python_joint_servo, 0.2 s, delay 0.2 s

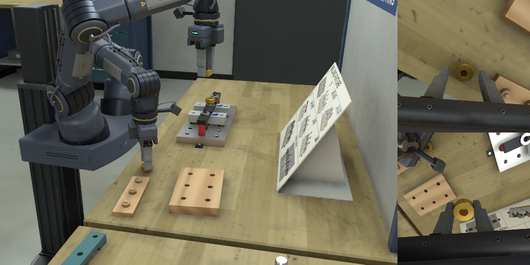R joints 26 32 66 70 -46 105 -133, 482 -221 281, 0 0 -100, 27 96 0, 30. L joints -84 88 -63 54 55 81 69, 337 -303 32, 0 1 -100, 50 -86 -1, 49. Torso joints 449. Base. Camera 741 -1312 559, -23 90 -38, 97 25 1
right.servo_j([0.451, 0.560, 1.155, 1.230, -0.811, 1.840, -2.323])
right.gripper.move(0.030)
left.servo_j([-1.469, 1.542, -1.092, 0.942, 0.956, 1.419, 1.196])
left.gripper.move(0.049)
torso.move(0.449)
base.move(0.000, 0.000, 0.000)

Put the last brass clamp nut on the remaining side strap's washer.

right.gripper.move(0.019)
left.servo_j([-1.476, 1.557, -1.077, 0.971, 0.964, 1.373, 1.184])
left.gripper.move(0.019)
